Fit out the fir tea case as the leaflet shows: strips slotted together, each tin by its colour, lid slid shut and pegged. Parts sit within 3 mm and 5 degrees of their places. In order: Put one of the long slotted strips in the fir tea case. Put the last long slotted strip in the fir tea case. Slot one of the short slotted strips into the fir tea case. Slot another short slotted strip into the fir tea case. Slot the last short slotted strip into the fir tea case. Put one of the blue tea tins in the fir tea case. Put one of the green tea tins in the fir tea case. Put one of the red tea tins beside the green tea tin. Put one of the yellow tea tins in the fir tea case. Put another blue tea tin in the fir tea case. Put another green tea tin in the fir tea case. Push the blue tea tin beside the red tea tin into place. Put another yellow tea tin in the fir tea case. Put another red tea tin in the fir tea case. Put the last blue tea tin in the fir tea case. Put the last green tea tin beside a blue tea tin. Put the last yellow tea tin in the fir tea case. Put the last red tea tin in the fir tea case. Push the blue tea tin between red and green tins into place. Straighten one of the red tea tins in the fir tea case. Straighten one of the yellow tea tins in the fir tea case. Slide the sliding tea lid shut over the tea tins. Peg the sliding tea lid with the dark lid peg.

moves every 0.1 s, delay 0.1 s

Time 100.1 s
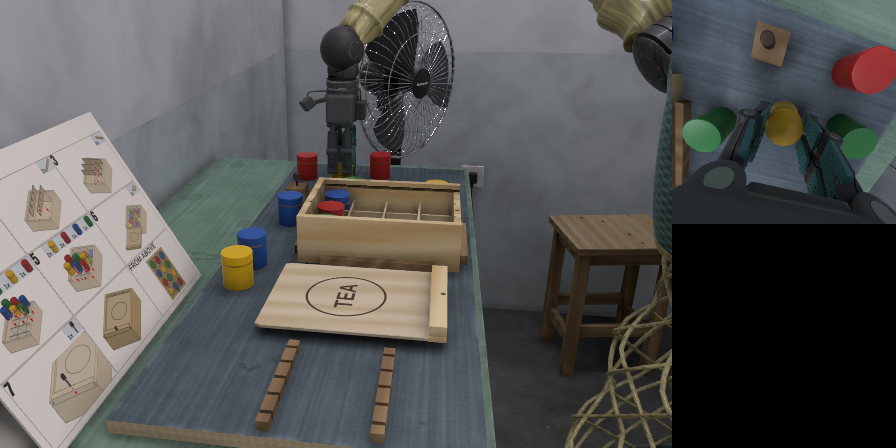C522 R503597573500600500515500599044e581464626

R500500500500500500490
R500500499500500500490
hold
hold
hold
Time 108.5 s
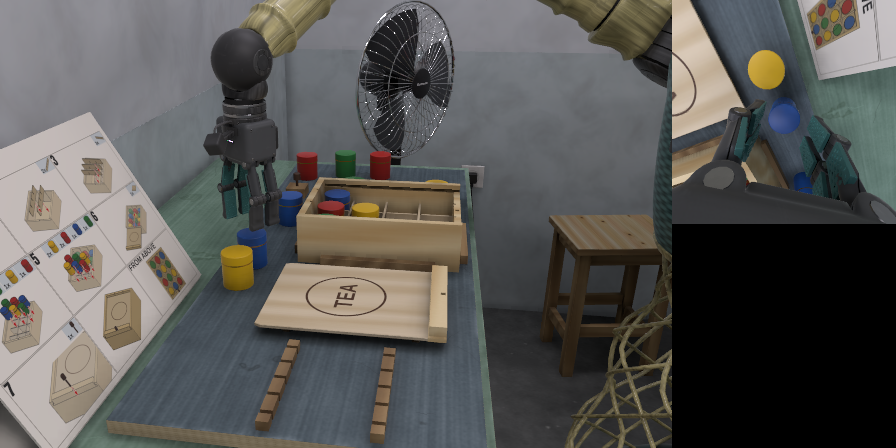C522 R467590483500600500431500572057e537477564

R500514499
R500507500
hold
hold
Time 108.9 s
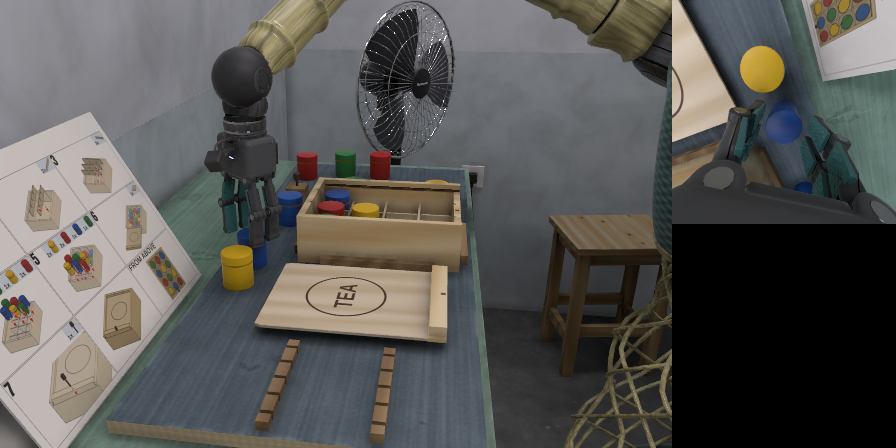C522 R467596483500600500430500572057e535480564

R500500500499500500460
R500500500499500500460
R500500500500500500460
R500500499500500500490
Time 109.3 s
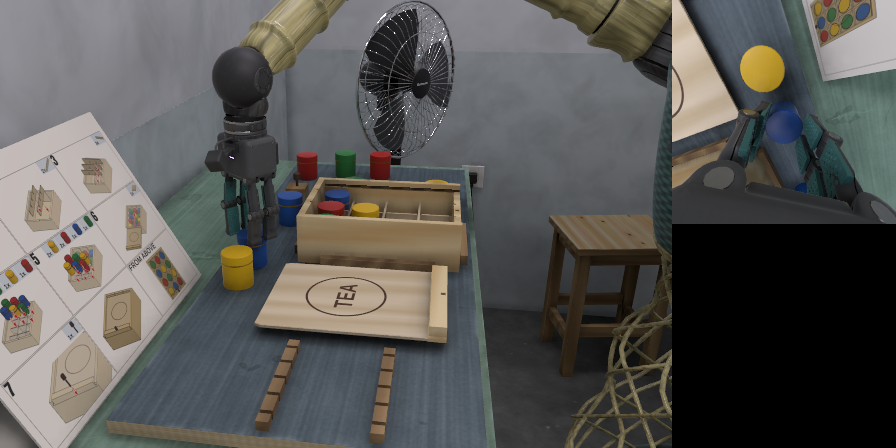C522 R467596484500600500431500572044e535481564

R500500499500500500490
R500500500500500500490
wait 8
R501494500
R501486500
